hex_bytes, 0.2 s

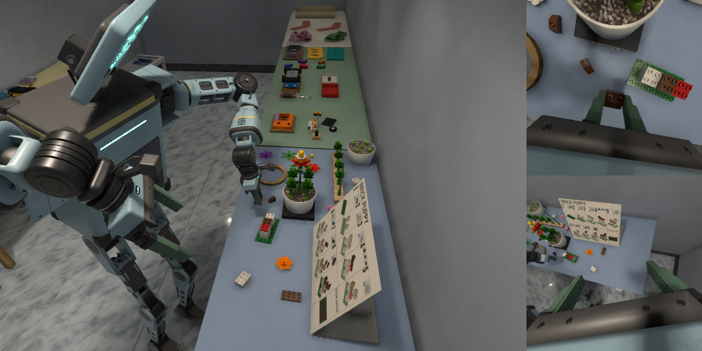R -164 428 389, 55 82 17, 29 0 -96, 110. L -49 896 963, 21 98 -2, -14 1 -99, 31. Base. Camera 1753, -2 63 78, 100 3 0

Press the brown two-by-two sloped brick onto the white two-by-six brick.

8008008008008008000008358497D885C7FE643FF7800800800
